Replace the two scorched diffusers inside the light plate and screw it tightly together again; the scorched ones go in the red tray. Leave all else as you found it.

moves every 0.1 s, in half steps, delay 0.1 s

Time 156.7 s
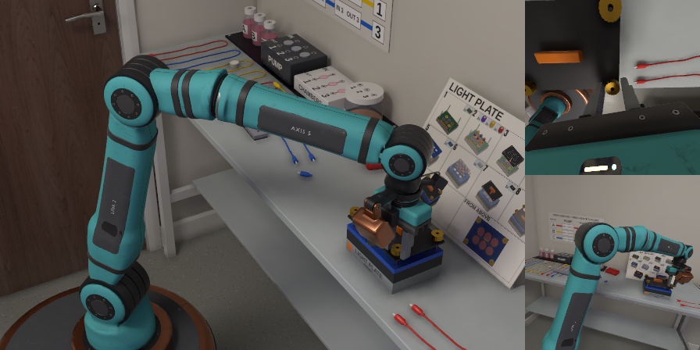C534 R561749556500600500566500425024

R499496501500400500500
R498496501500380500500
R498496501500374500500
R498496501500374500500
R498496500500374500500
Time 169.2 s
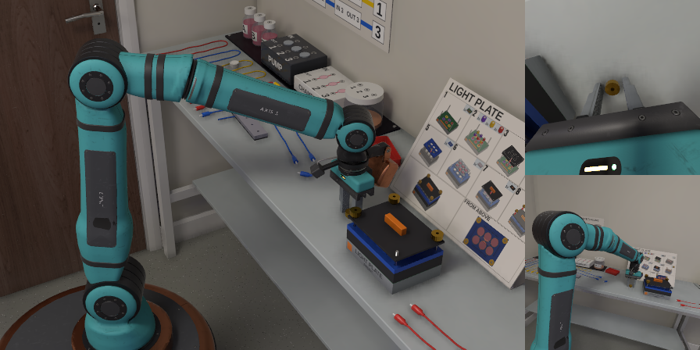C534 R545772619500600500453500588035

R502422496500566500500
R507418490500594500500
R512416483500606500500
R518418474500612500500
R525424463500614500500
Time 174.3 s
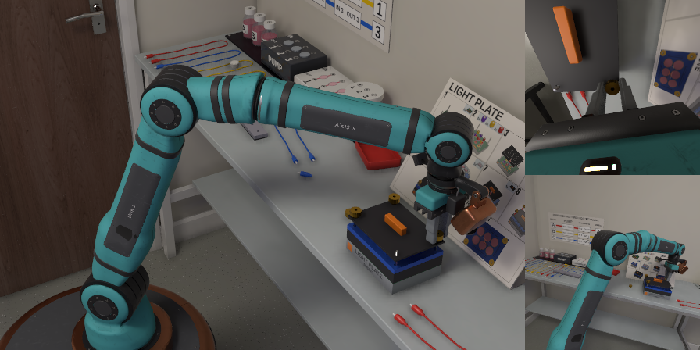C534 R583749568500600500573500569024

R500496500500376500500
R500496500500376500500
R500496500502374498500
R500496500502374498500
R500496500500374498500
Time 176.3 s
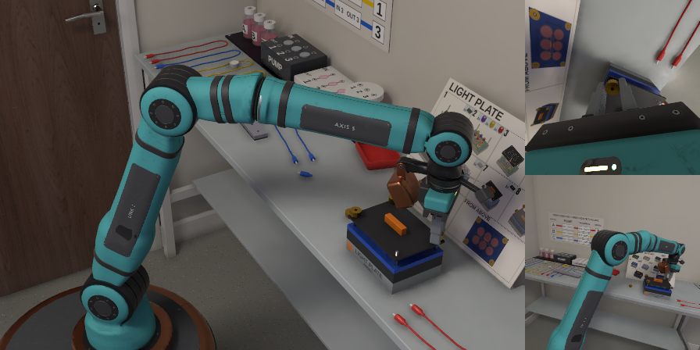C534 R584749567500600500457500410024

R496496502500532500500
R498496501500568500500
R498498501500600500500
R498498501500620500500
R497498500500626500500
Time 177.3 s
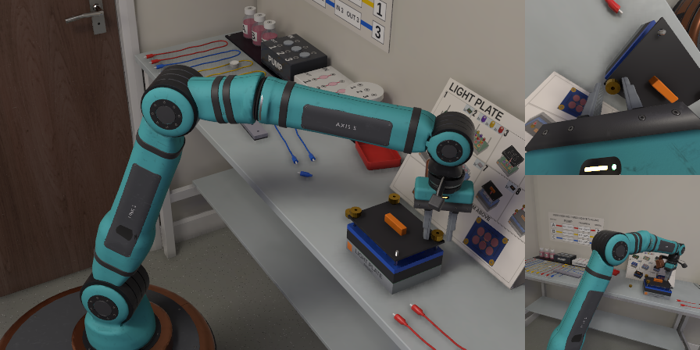C534 R584749568500600500404500527034

R496496502500626500500
R498498501500626500500
R497498500498626499500
R497498501499626497500
R498496501501626498500
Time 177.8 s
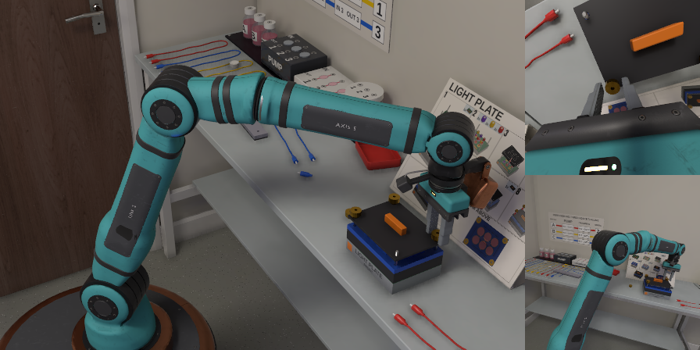C534 R583749567499600500472500596034

R498496502500626500500
R498496500500626500500
R498498501498626501500
R497496502500626500500
R497496503500626500500
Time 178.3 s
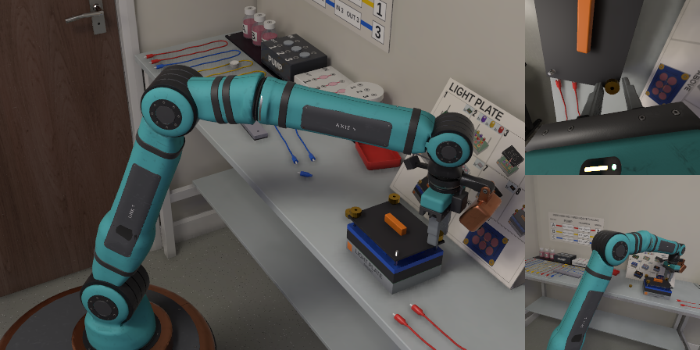C534 R584749567500600500567500574034

R497496500500626500500
R497496501500626500500
R498498502500626500500
R498498502500626500500
R498498500498626500500
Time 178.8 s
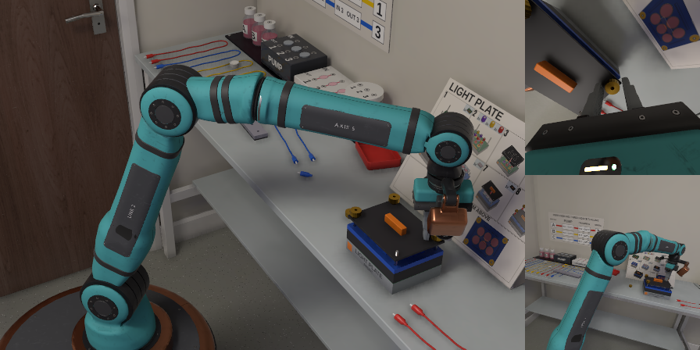C534 R583749567500600501600500492034

R498496501498626501500
R498496501500626500500
R499496501500598500500
R497498501502554501500
hold
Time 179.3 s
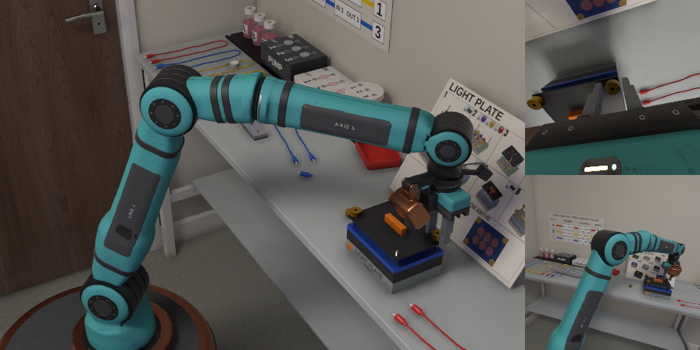C534 R583749567500600500540500408034

R497498501500502500500
R497496501
R497496501500500500466
R497496501500492500500
R497496501500478500500
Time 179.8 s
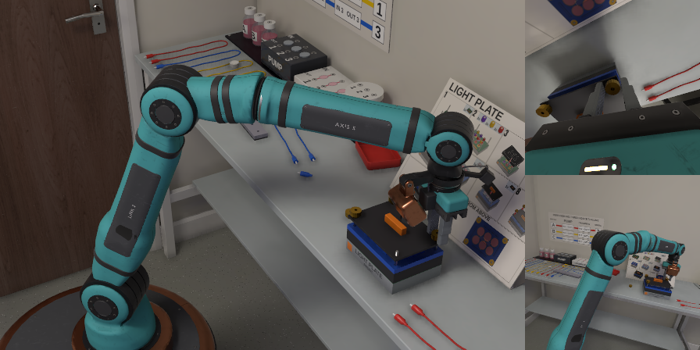C534 R583749568500600500532500405024

R497496501500448500500
R497496501500412500500
R497496501501386498500
R497496500501376498500
R497496500500374500500
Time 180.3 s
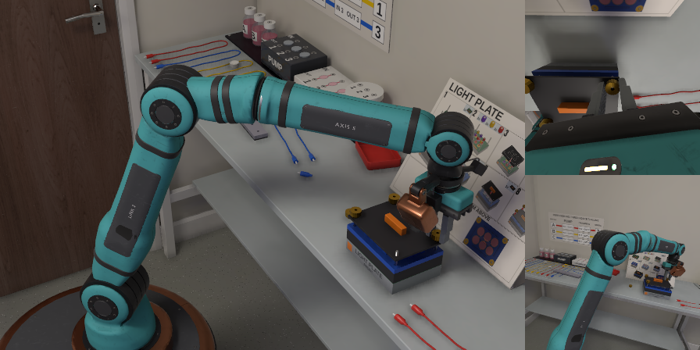C534 R583749568500600500573500432023

R497496499500374500500
R498496501500374500500
R498496500500374500500
R498496500500374500500
R498496499500374500500
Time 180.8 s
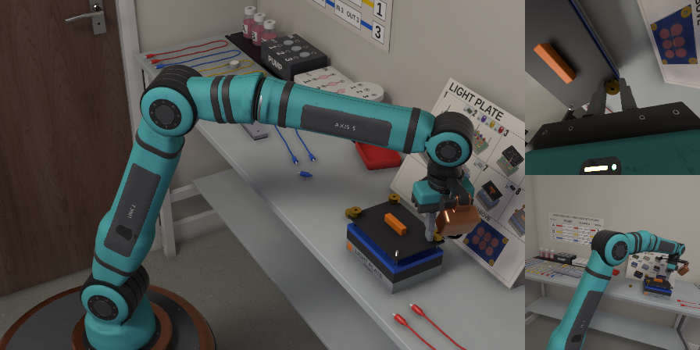C534 R583749568500600500596500527023

R498496499500374500500
R497496500500372500500
R498496501500372500500
R498496501500374500500
R498496501500374500500
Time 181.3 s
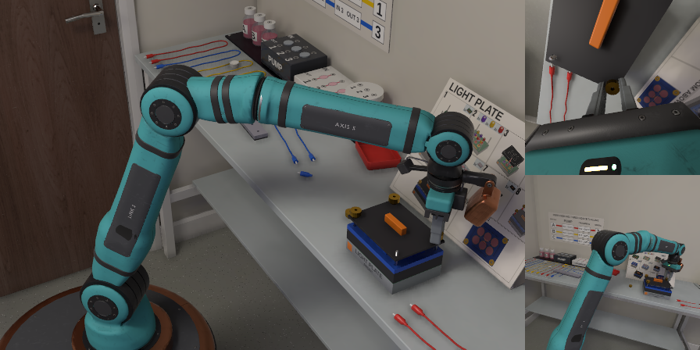C534 R583749568500600500527500596023

R498496500500374500500
R498496500500374500500
R499496502500374500500
R499496502500374500500
R499496501500374500500
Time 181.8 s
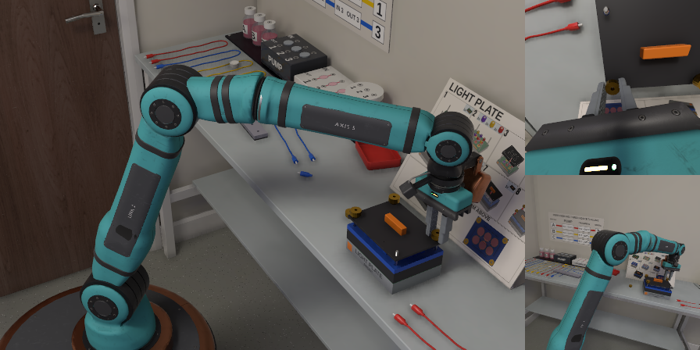C534 R583749567500600500433500574023

R498496501500374500500
R498496501500374500500
R498496500500374500500
R498496502500374500500
R498496502500374500500
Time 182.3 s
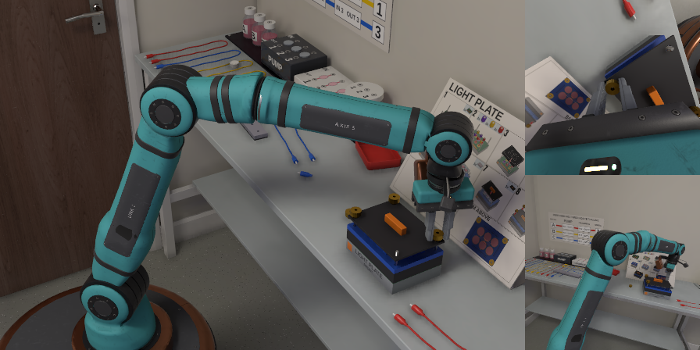C534 R583749567500600500402500481023

R497496501500374500500
R497496501500386500500
R499496501500428500500
R498496501500468500500
hold
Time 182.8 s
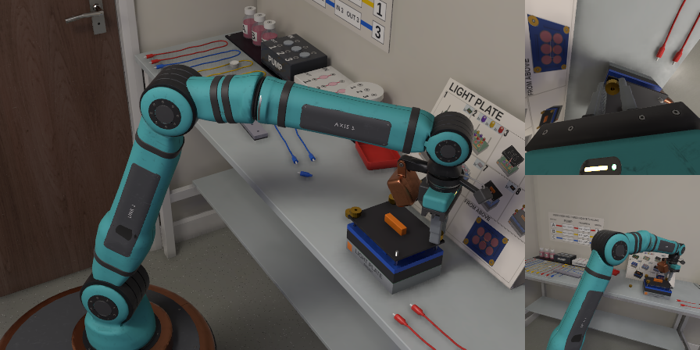C534 R584749567500600500454500411023

hold
R496496502500516500510
R496496502500534500500
R496496502500570500500
R498496501500600500500
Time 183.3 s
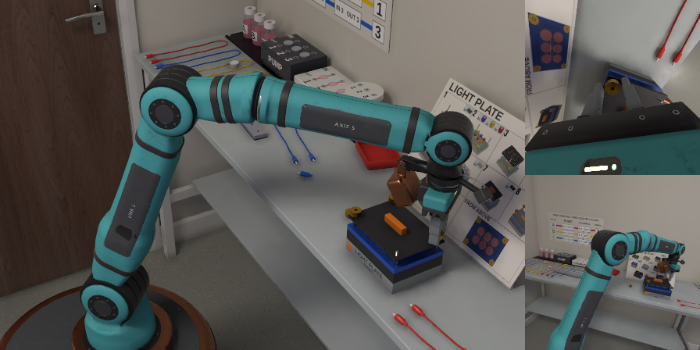C534 R583749568500600500449500414033

R498498501500620500500
R497498500500626500500
R497498501500626500500
R496496501500626500500
R498496502500626500500
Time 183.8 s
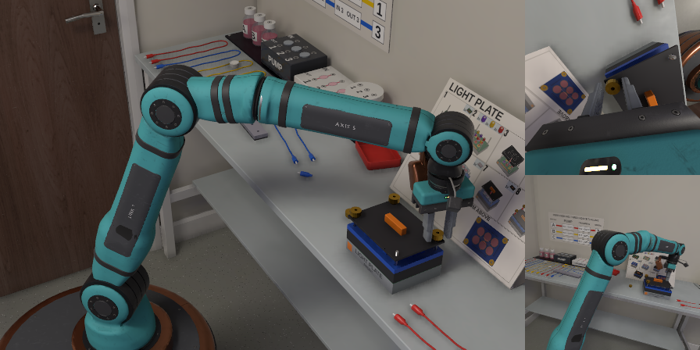C534 R583749567500600500401500487033

R496496500500626500500
R498496501499626498500
R496496502499626498500
R497496503499626498500
R497498500500626500500
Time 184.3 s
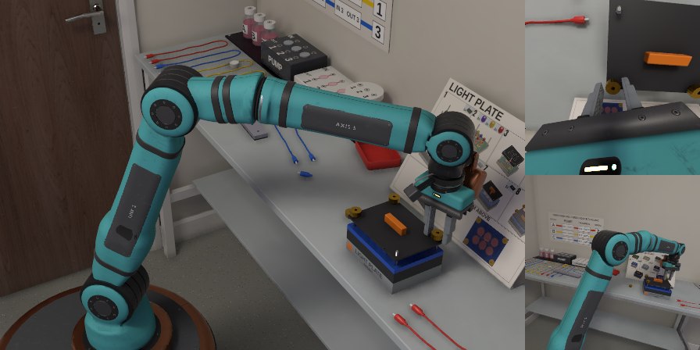C534 R584749567499600500429500571033

R497498501500626500500
R498498501500626500500
R498496502500626498500
R498496500500626498500
R498496501500626500500
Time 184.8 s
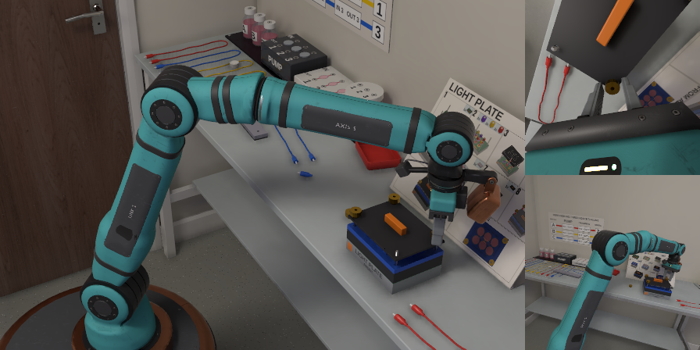C534 R583749568500600501533500594033

R498496501498626501500
R499498501499626501500
R496496502500626500500
R497496501500626500500
R498496502500626500500
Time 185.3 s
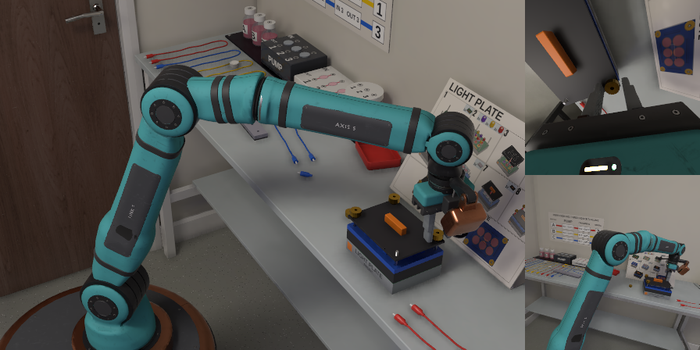C534 R584749567500600500595500531033

R498498502498626500500
R498498500500624500500
R498496501500590500500
R497496499500546500500
hold
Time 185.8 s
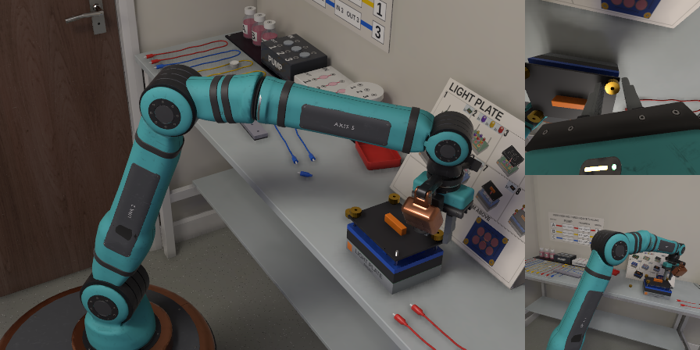C534 R583749567500600500573500432033

hold
hold
R499498501500484500467
R499498501500466500500
R499498501500430500500
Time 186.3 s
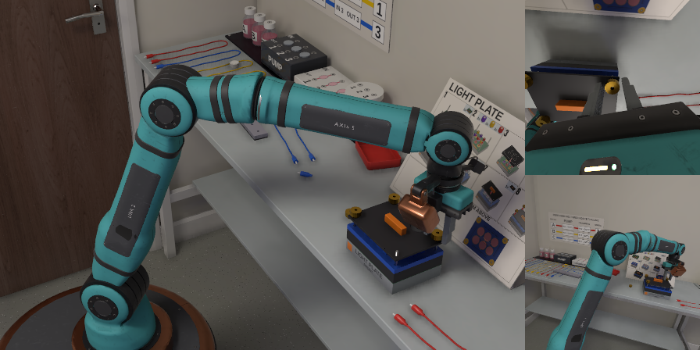C534 R583749567500600500571500430025

R498498501500400500500
R498498501500380500500
R498498501500374500500
R498498500500372500500
R498498502500374500500
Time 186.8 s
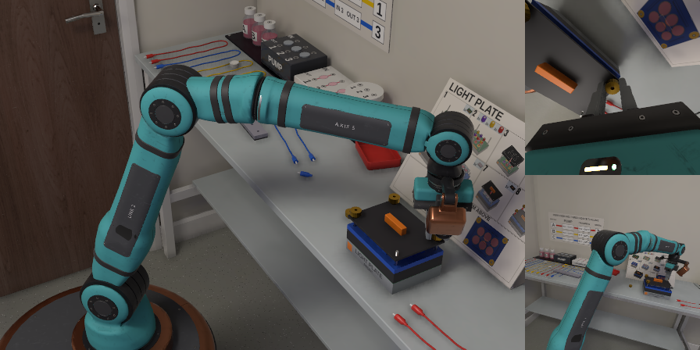C534 R583749567500600500600500499024

R498498502500374500500
R497498501500374500500
R497498501500374500500
R497498500500374500500
R498498501500374500500
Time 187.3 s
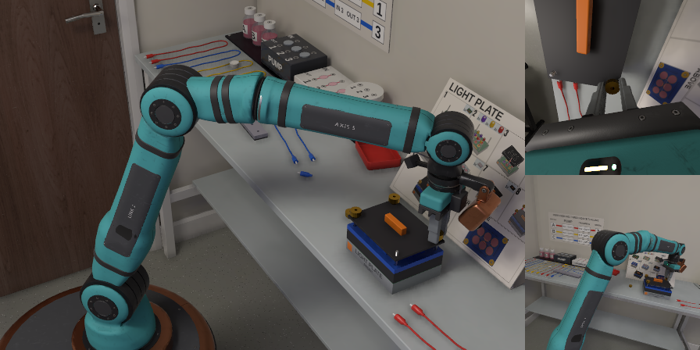C534 R583749567500600500553500585024

R498498501500374500500
R498498500500374500500
R498498500500374500500
R498498501500374500500
R497498501500374500500
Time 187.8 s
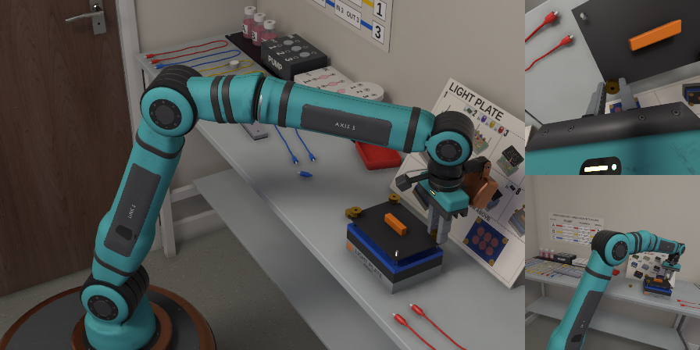C534 R583748568500600500456500590024

R497498500500374500500
R497498500500374500500
R498498501500374500500
R498498501500372500500
R498498500500372500500
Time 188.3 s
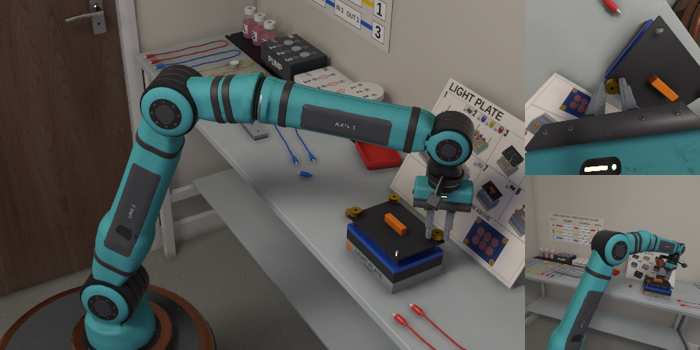C534 R583748568500600500400500510024

R498498500500374500500
R498498499500374500500
R497498501500378500500
R499498501500410500500
R498498501500454500500
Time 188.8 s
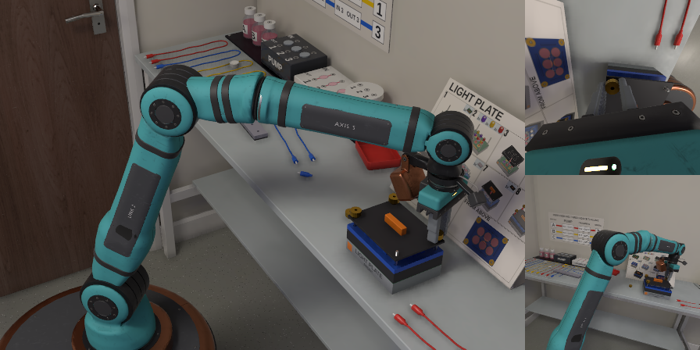C534 R583748568500600500440500420024

hold
hold
hold
R498498501500514500510
R498498501500534500500
